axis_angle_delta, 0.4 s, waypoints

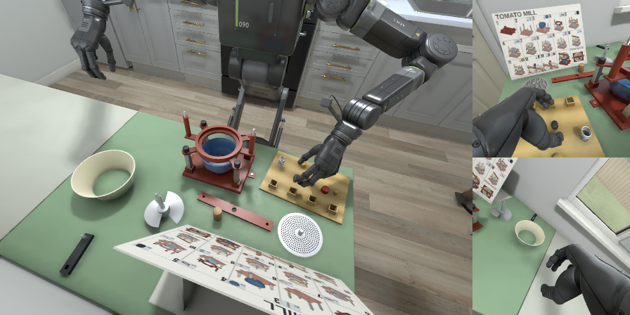R 412 -373 232, 0 0 -100, 100 -1 0, 34, tips 15 22 124, 24 71 125, 7 71 125, -10 40 66, -22 39 60. L 435 266 57, 3 -50 -87, -100 -6 0, 59, tips 15 -13 124, 24 -88 126, 6 -86 125, -10 -40 66, -21 -39 60. Base. Camera 866 191 562, -62 -19 -76, -32 95 3

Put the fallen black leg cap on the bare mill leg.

right position: 0.0 0.0 0.0; thumb: 0.0 0.0 0.0; index: 0.0 0.0 0.0; middle: 0.0 0.0 0.0; ring: 0.0 0.0 0.0; little: 0.0 0.1 0.0
left position: 0.1 -0.1 0.2; rotation: 0.94 0.09 0.34 16.9; gripper: 3.2; thumb: 0.0 -0.9 0.0; index: 0.0 1.8 -0.1; middle: 0.1 1.7 0.0; ring: 0.0 0.0 0.0; little: 0.0 0.0 0.0
base: 0.0 0.0 0.0
